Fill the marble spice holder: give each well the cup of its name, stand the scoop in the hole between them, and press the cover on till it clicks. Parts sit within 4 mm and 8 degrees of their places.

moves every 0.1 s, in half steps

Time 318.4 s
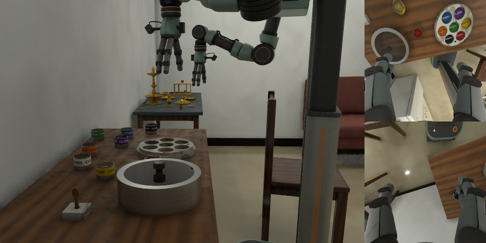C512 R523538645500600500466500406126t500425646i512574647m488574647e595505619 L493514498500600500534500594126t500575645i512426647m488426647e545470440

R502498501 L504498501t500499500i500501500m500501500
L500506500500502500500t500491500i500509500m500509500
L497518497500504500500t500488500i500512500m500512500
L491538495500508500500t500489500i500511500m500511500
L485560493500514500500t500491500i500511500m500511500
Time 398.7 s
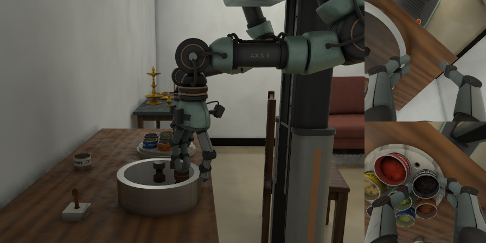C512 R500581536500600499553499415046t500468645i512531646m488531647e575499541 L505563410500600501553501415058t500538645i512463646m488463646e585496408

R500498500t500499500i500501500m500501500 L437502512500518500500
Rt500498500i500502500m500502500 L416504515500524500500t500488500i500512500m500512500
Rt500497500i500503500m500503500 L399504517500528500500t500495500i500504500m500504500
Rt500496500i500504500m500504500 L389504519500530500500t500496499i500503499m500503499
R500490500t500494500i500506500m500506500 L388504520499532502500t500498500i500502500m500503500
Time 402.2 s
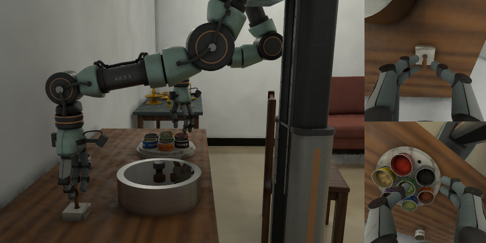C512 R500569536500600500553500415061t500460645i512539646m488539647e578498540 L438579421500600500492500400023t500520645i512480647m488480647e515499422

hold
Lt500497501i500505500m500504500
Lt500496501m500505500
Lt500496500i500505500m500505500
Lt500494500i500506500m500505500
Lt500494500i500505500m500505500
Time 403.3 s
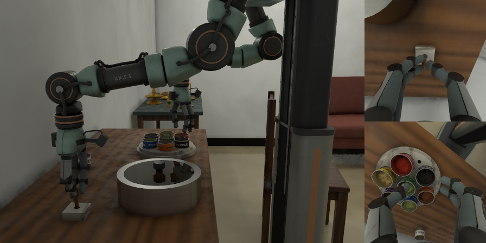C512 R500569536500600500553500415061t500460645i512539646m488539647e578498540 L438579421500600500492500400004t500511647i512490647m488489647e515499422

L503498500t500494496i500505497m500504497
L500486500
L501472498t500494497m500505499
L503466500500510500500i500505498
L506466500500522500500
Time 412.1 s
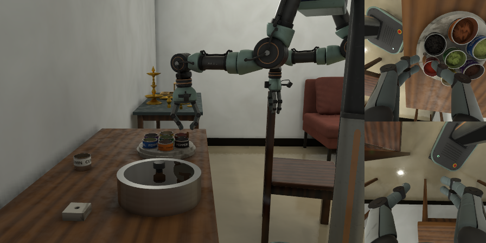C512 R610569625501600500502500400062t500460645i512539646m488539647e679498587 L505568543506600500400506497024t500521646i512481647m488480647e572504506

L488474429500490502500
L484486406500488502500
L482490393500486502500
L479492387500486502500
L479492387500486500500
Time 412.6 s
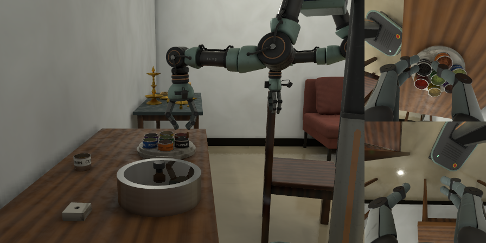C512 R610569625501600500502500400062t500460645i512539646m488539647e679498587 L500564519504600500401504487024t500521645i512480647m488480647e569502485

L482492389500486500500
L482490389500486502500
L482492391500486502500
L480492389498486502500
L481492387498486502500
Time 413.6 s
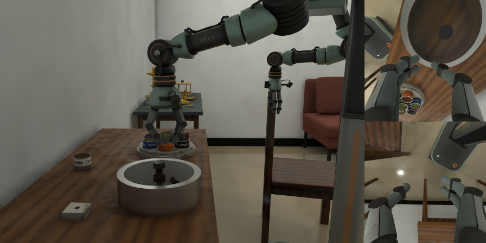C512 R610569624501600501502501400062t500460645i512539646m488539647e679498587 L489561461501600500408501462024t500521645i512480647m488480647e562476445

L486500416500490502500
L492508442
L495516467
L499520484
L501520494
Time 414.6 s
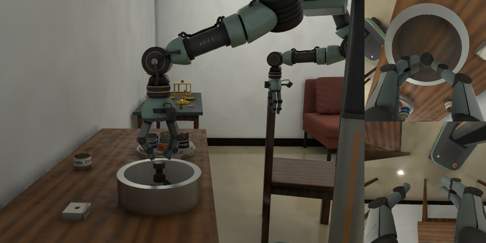C512 R610569624501600501502501400062t500460645i512539646m488539647e679498587 L486566446500600500410500457024t500521645i512480647m488480647e559476446

hold
hold
hold
L502496500
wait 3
L498516498t500508500i500491500m500492500
L495532495t500511500i500489500m500489500
L496534499
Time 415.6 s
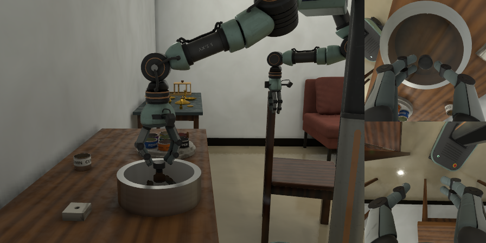C512 R610569624500600501502501400062t500460645i512539646m488539647e679498587 L485570446500600500410501457039t500529645i512473647m488473647e558478449

L500520502
L502508502
hold
hold
hold
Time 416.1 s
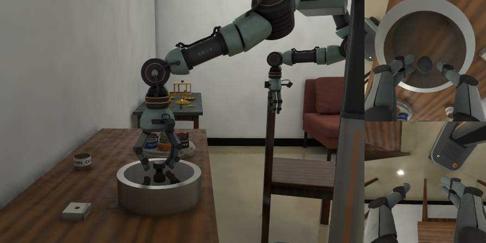C512 R610569624501600501502501400062t500460645i512539646m488539647e679498587 L485573446500600500410500457045t500532645i512470647m488469647e557480452

Lt500496500i500505499m500505499
Lt500495500i500506499m500505500
Lm500505500
Lt500495500i500505500m500504500
Lt500495500i500504500m500505500
L504498501i500504500m500505500
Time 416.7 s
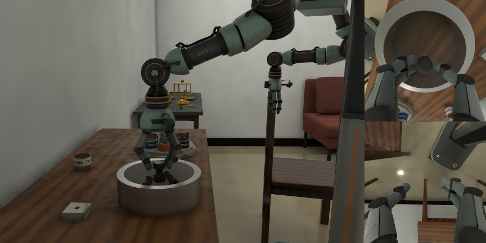C512 R610569624501600501502501400062t500460645i512539646m488539647e679498587 L485572446500600500410500457032t500525645i512477646m488476647e557480452

Lt500495500i500504500m500505500
Lt500496500i500504500m500505500
Lt500498500i500504500m500505500
Lt500501500i500499500m500502500
Lt500488496i500508497m500508497
Lt500476489i500517493m500517493
L502496502t500467483i500524490m500524489
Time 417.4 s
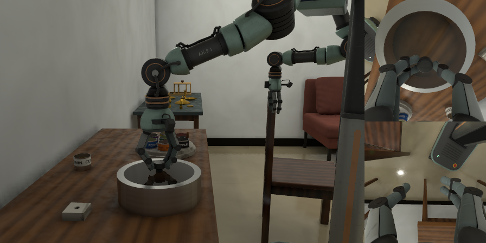C512 R610569624501600501502501400062t500460645i512539646m488539647e679498587 L485573446500600500410500457022t500521645i512481646m488482646e557480452

L502484502t500469484
L501470504
L502454514
L502442535i500524490
L504442560
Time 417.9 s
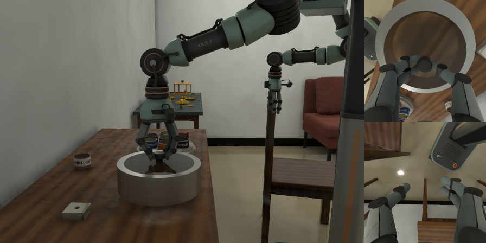C512 R610569624501600501502501400062t500460645i512539646m488539647e679498587 L485565449500600500410500457021t500519644i512481646m488482646e559476447

L502450584
L502464598
L500472606
L502476608
L502478610
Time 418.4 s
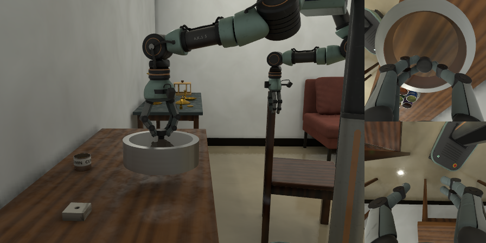C512 R610569624501600501502501400062t500460645i512539646m488539647e679498587 L485557474500600500410500457021t500519644i512481646m488482646e560481451

L502478610
L504476610
L501476612
L503476612
L504478610
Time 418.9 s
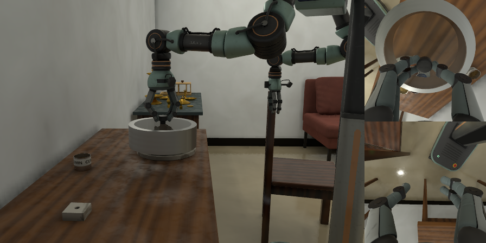C512 R610569624501600501502501400062t500460645i512539646m488539647e679498587 L485552502500600500410500457021t500519644i512481646m488482646e558493471

L503478612
L502484608
L502488608
L502492606
L503496602
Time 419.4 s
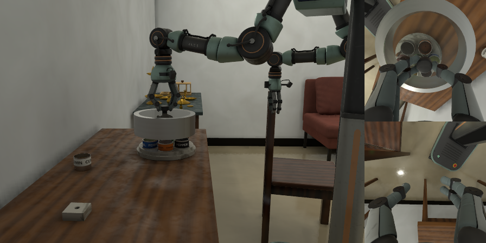C512 R610569625501600501502501400062t500460645i512539646m488539647e679498587 L485549531500600500410500457021t500519644i512481646m488482646e556498497

L503506580
L503514555
L501522529
L502524513
L502520502
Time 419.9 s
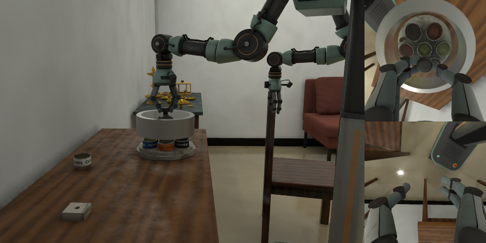C512 R610569625501600500502500400062t500460645i512539646m488539647e679498587 L485554544500600500410500457021t500519644i512481646m488482646e556497509

L502512500
hold
hold
L502496500
hold
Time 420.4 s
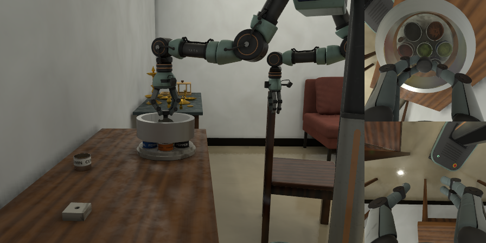C512 R610569625501600500502500400062t500460645i512539646m488539647e679498587 L485556544500600500410500457021t500519644i512481646m488482646e556498510

L502498498
L502510498502498500500
L504524499502498498500
L504534499502500498500
L502536500
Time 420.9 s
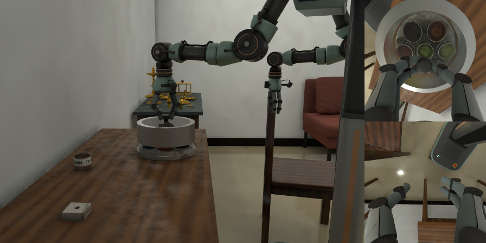C512 R610569625501600500502500400062t500460645i512539646m488539647e679498587 L485561544501600501410502457021t500519644i512481646m488482646e556497509

L502532500t500471485m500524489
L502524500
L502512498
L502506498
hold
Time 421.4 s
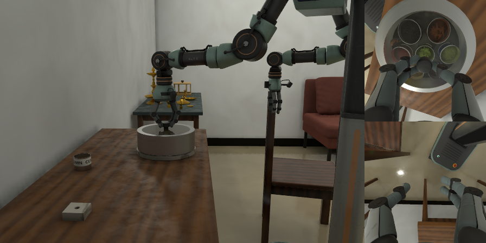C512 R610569625501600500502500400062t500460645i512539646m488539647e679498587 L485568544501600501410502457021t500519644i512481646m488482646e556497510

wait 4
L502498498
hold
hold
L502508498
L502518498
L502528498
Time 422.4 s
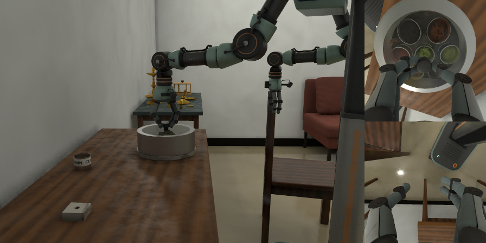C512 R610569625500600500502500400062t500460645i512539646m488539647e679498587 L485568544501600502410501457020t500519644i512481646m488482646e555497510

L502536498
L502542498
L504544499
L504544499
L504540499
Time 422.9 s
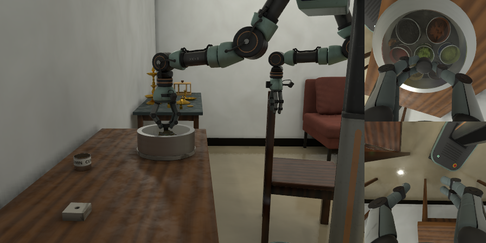C512 R611569624500600501502501400062t500460645i512539646m488539647e679498587 L485569544499600502410500457020t500519643i512481645m488481645e554496511

L504530499
L504518499
L504510499
L504502501
L504502501
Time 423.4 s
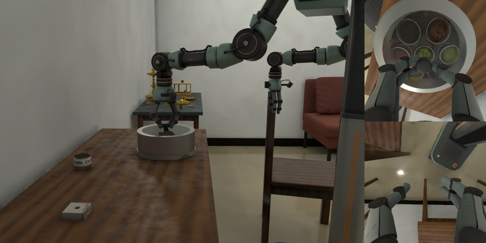C512 R610569625500600500502500400062t500460645i512539646m488539647e679498587 L485569544501600501410501457021t500519644i512481645m488481645e555497510

hold
hold
L504496501
L504490501
L502488500
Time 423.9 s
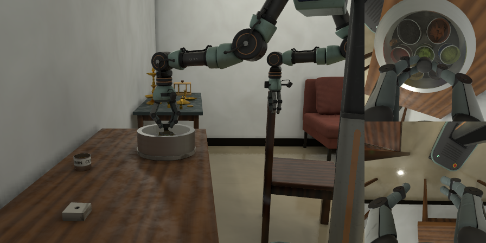C512 R610569625501600500502500400062t500460645i512539646m488539647e679498587 L485569544501600501410502457021t500519644i512481646m488482646e556497510

hold
hold
L502494500t500477490i500518493m500518493
L502496500t500492497i500506498m500506498
Lt500501500i500499500m500499500
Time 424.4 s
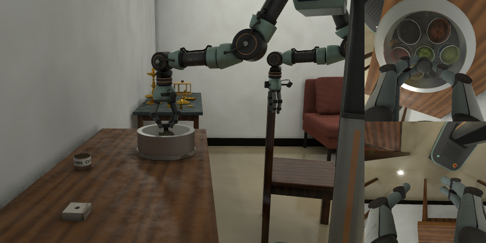C512 R610569625501600500502500400062t500460645i512539646m488539647e679498587 L485568544501600501410501457021t500520644i512481646m488481646e556497510

L502498500t500502500i500498500m500498500
Lt500503500i500497500m500497500
L502496500t500503500i500496500m500496500
L502484498t500513500i500486500m500486500
L504466499t500521501i500479500m500479500
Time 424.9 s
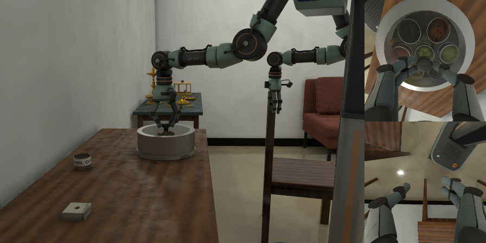C512 R610569625501600500502500400062t500460645i512539646m488539647e679498587 L485567544501600502410501457033t500526645i512475646m488475646e556497510

L509450493t500523501i500477500m500477500
L516440491i500484500
L534444477
L550452466m500496500
L562462460498500500500
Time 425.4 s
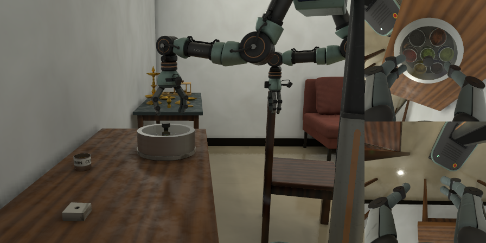C512 R610569625501600500502500400062t500460645i512539646m488539647e679498587 L491554540500600501410501457078t500548646i512453646m488453646e562500504

L562468460t500501500
L552474466
L541480474500500500500
L527486482
L518490489
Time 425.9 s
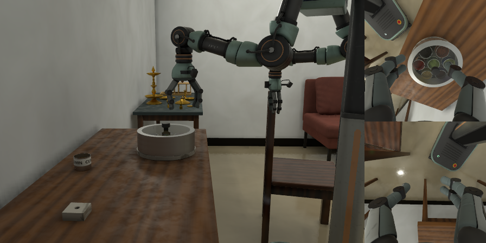C512 R610569625501600500502500400062t500460645i512539646m488539647e679498587 L503548532500600501410500457079t500549646i512452646m488452647e571503494

hold
L504498499
hold
hold
hold
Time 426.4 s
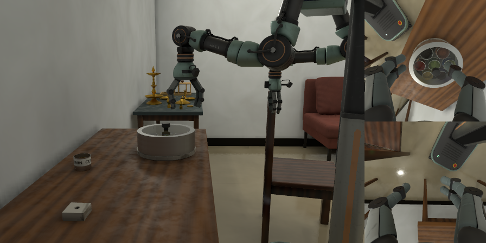C512 R610569625501600500502500400062t500460645i512539646m488539647e679498587 L504547532500600501410501457079t500549646i512452646m488452647e572503493

hold
hold
hold
hold
hold
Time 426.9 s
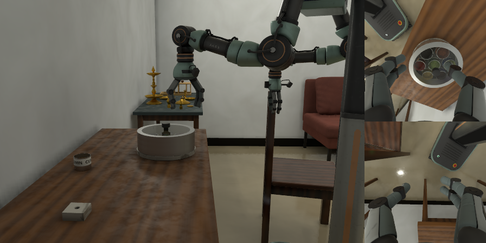C512 R610569625501600500502500400062t500460645i512539646m488539647e679498587 L504547532500600501410501457079t500549646i512452646m488452647e572503493

done
